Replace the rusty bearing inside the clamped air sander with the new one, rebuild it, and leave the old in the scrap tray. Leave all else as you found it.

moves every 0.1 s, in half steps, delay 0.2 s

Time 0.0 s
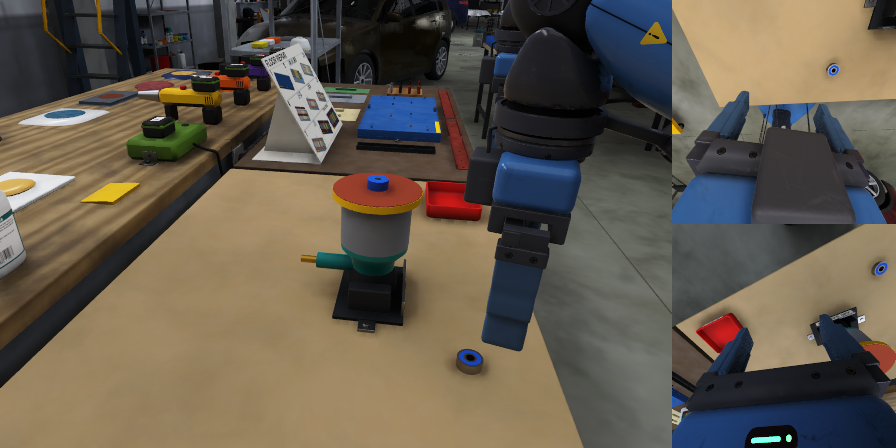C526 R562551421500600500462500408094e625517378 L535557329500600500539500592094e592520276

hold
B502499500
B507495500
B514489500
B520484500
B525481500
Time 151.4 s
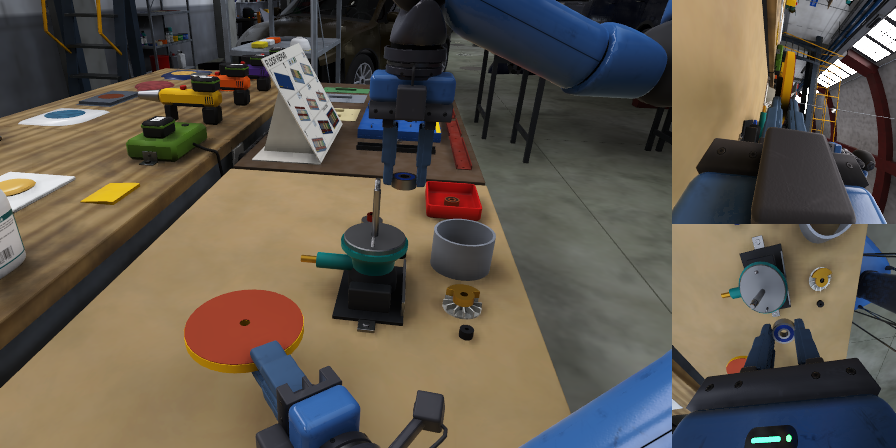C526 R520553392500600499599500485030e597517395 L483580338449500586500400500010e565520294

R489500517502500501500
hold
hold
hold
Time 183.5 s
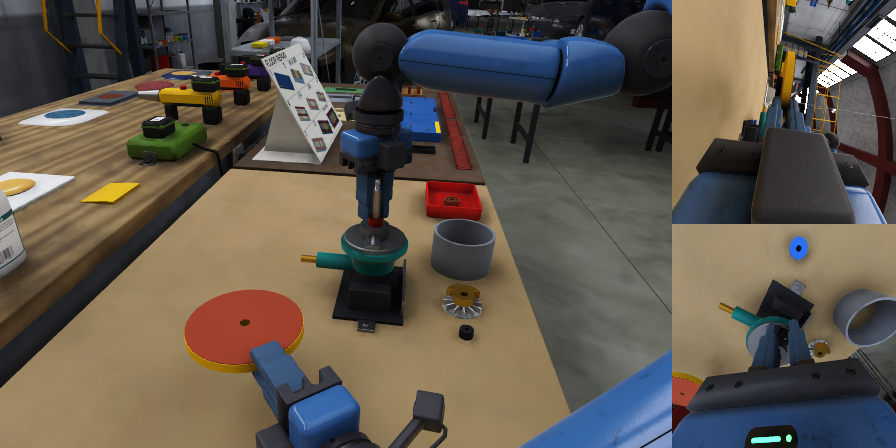C526 R514576411500600500586500550017e593515400 L482580338449500586500400500010e565520294

R510498501500610500500
R510498498500612500500
R508498497500612500500
R508498494500606500510
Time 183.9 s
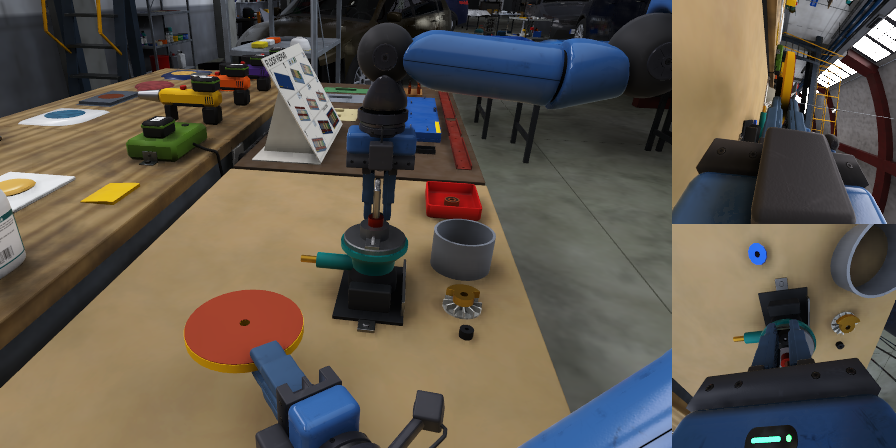C526 R516576411500600500598500481017e595516400 L482580338449500586500400500010e565520294

R505498497500574500506
R503498497500540500500
R501498498500506500500
R499500502500476500500
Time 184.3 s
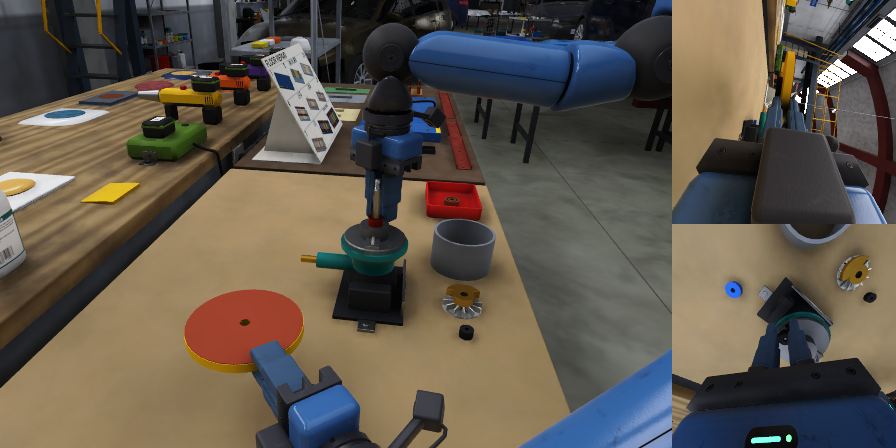C526 R517576410500600500566500425018e597517400 L482580338449500586500400500010e565520294

R496500505500438500500
R495500506500404500500
R492500503500390500500
R492500501500390500500
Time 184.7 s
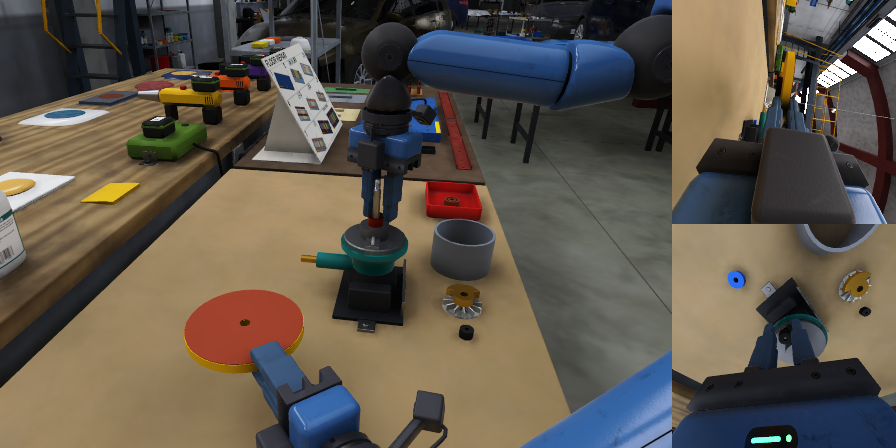C526 R517576410500600500586500448023e596516400 L483580338449500586500400500010e565520294

R493498499500390500500
R491498498500394500488
R494498498502424501500
R498500499502460501500
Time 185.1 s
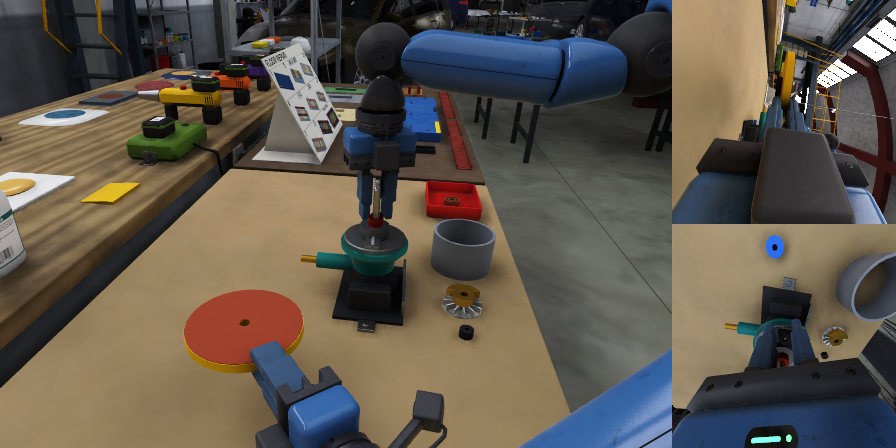C526 R515576411500600500595500530023e594516400 L482580338449500586500400500010e565520294

R501500498500492500500
R502500501500522500500
R506500502500562500500
R509500502500596500500
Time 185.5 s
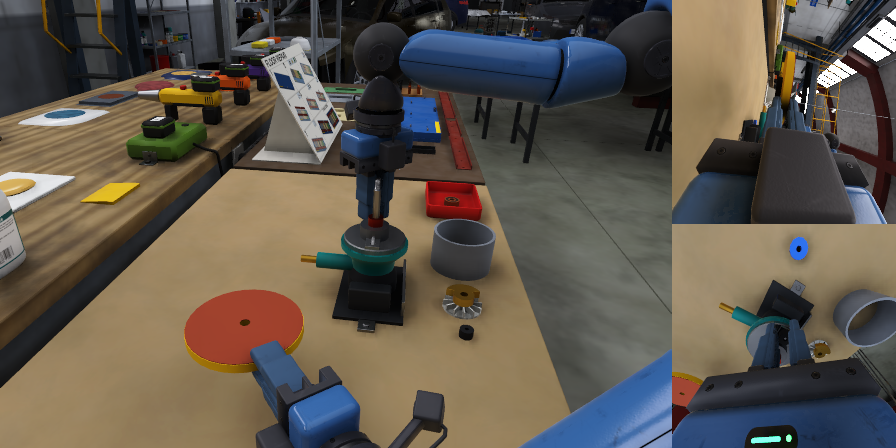C526 R514576411500600500586500551018e593515400 L483580338449500586500400500010e565520294

R510500501500610500500
R510500498500612500500
R508498497500612500500
R510498495499606502510
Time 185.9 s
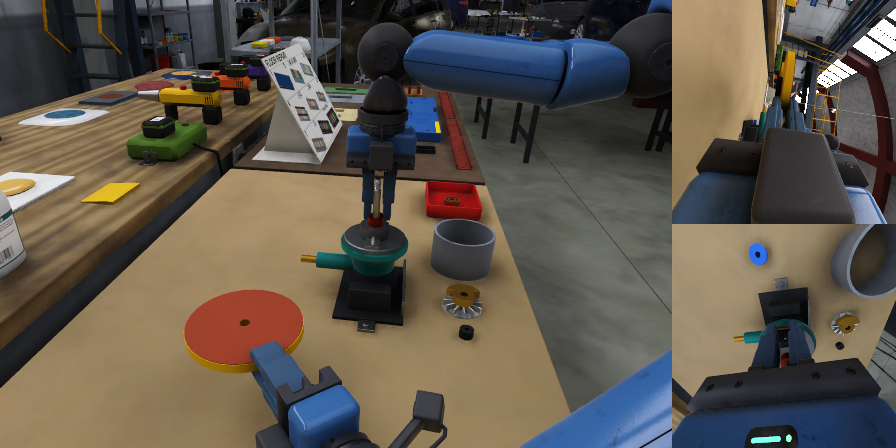C526 R516576411500600500598500481018e595516400 L482580338449500586500400500010e565520294

R505498497499576502506
R503498497500540500500
R501498498500506500500
R499500502500476500500
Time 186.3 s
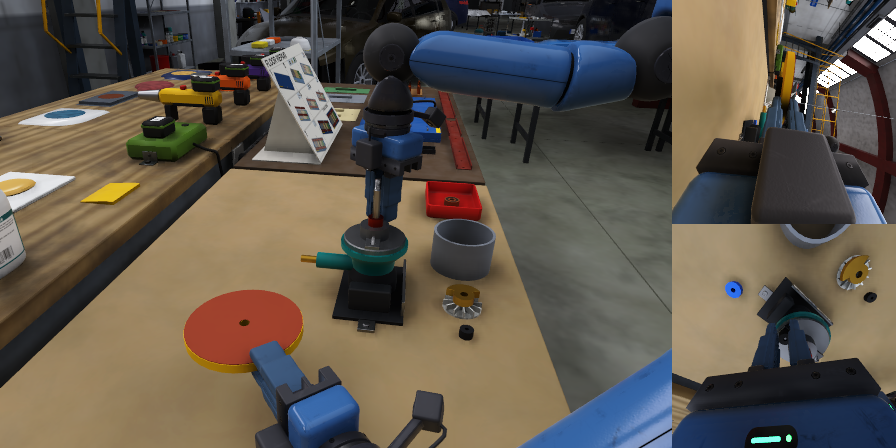C526 R517576410500600500566500425022e597517400 L482580338449500586500400500010e565520294

R496500505500438500500
R493500505500404500500
R492500503500392500500
R490500502500390500500
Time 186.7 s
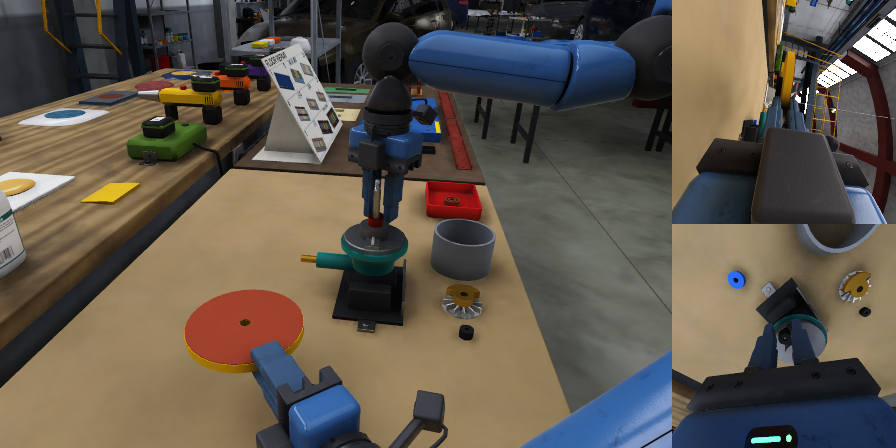C526 R517576410500600500586500448024e596516400 L483580338449500586500400500010e565520294

R492498501500388500500
R494498498500394500488
R495500496500424500500
R497500497502460501500
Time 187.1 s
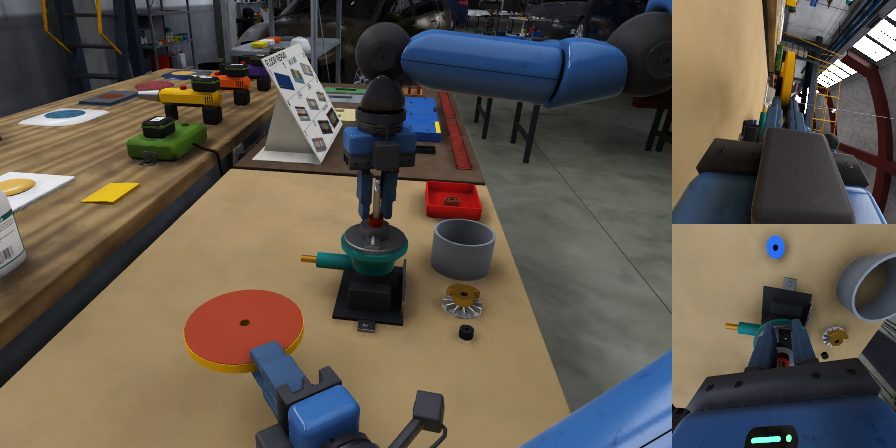C526 R515576411500600500595500530024e594516400 L482580338449500586500400500010e565520294

R500498500502492501500
R502498501500522500500
R506498502500562500500
R509498502500596500500
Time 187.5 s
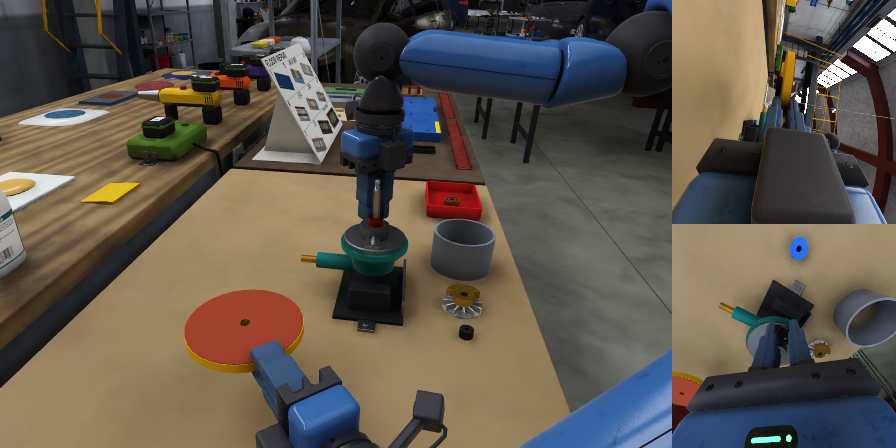C526 R514576411500600500586500551017e594515400 L482580338449500586500400500010e565520294

R510498501500610500500
R510498498500612500500
R508498497500612500500
R510498495500606500510
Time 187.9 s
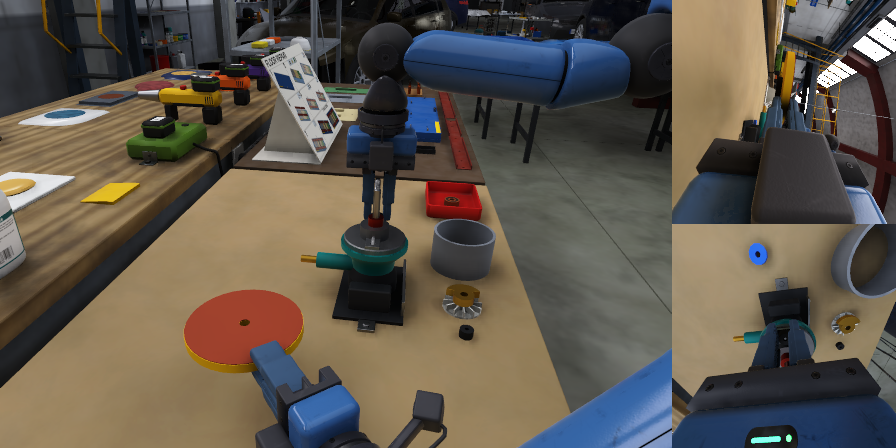C526 R516576411500600500598500481017e595516400 L482580338449500586500400500010e565520294

R505498497500576500506
R503498497500540500500
R501498498499506502500
R499498502499476502500
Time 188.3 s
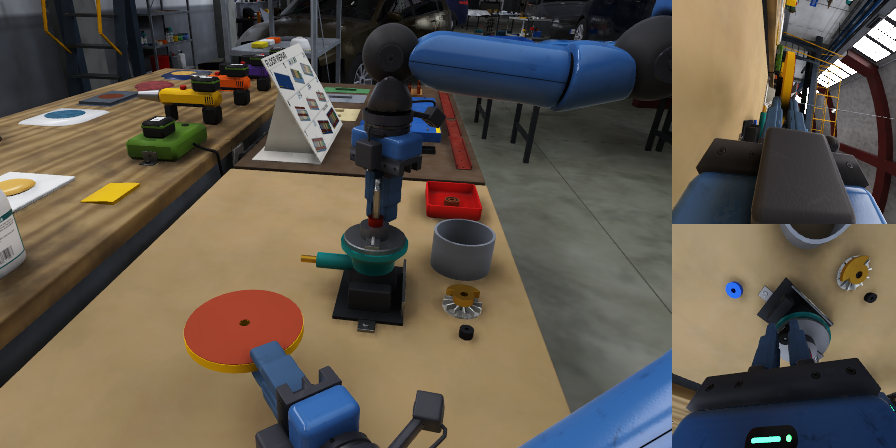C526 R517576410500600500566500425017e597516400 L482580338449500586500400500010e565520294

R496500505500438500500
R493500505500406500500
R492500503500390500500
R492500501500388500500
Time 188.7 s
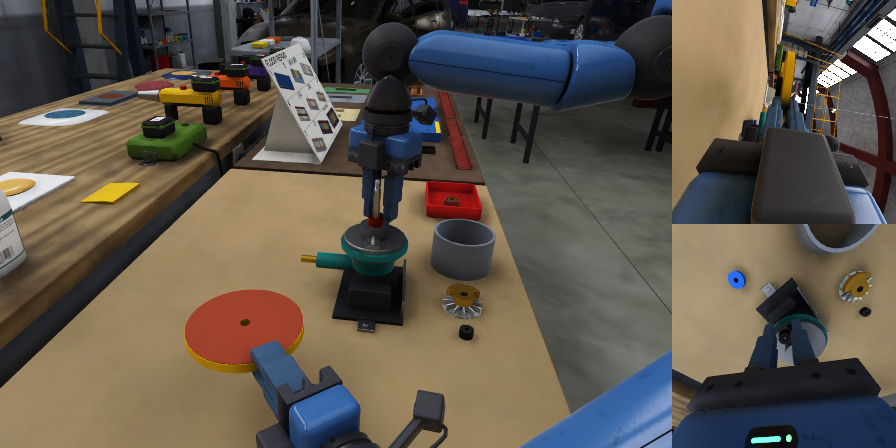C526 R517576411500600500586500448023e596516400 L483580338449500586500400500010e565520294

R493498499500388500500
R493498499500394500489
R494500498500424500500
R497500497502458501500
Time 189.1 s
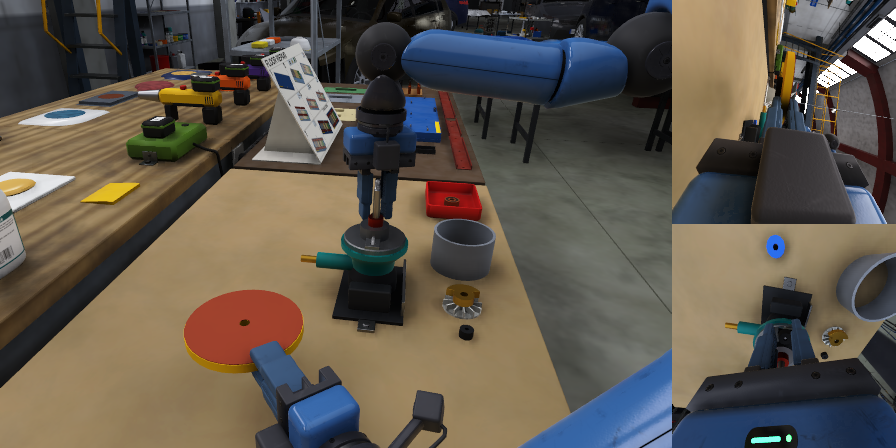C526 R515576411500600500595500530023e594516400 L482580338449500586500400500010e565520294

R500498500502482501500
R500498500500496500500
hold
hold
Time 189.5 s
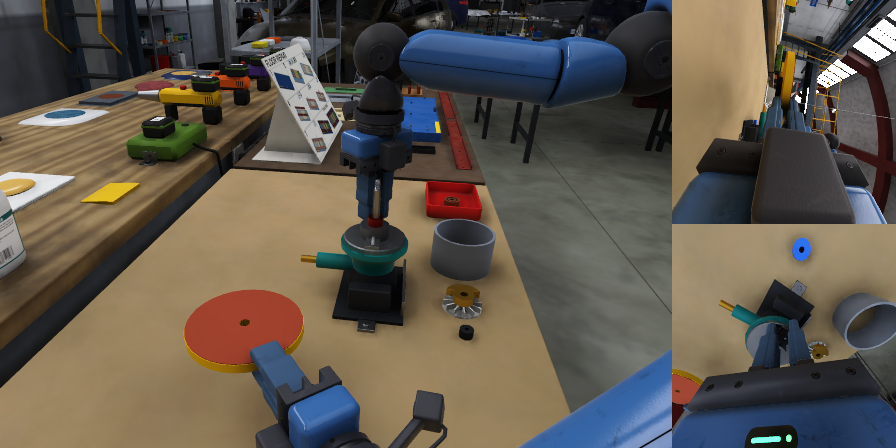C526 R514576410500600500582500557017e594515400 L482580338449500586500400500010e565520294

R500498500500500500495
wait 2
R502498501500512500500
R503498500500530500500
R506498502500564500500
R509498502500596500500
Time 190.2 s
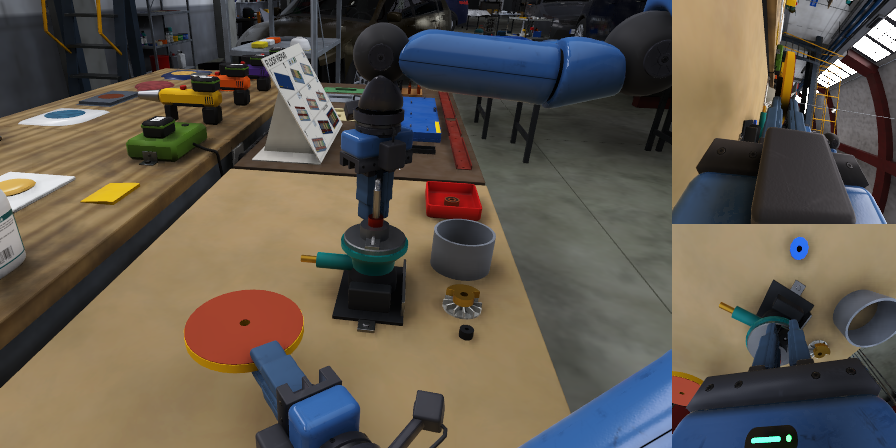C526 R514576411500600500586500551017e593515400 L482580338449500586500400500010e565520294

R510498501500608500500
R510498498500610500500
R508498497500612500500
R508498494500606500510
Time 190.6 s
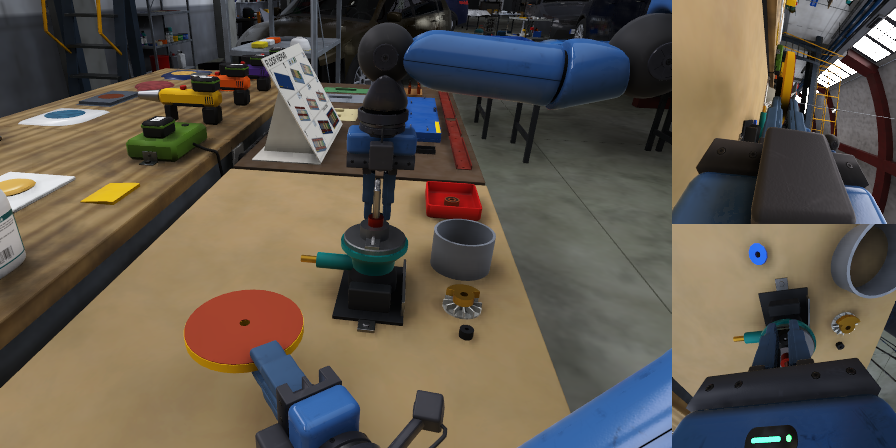C526 R516576411500600500598500481017e595516400 L482580338449500586500400500010e565520294

R507498495500576500507
R503498497500540500500
R501498498500506500500
R500500500500476500500
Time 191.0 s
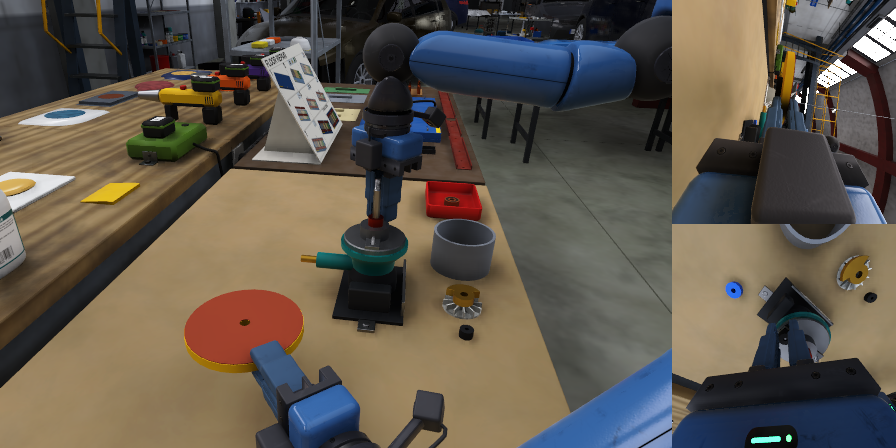C526 R517576410500600500566500424018e597517400 L482580338449500586500400500010e565520294

R497500503500438500500
R493500505500404500500
R490500505500390500500
R492500503500390500500
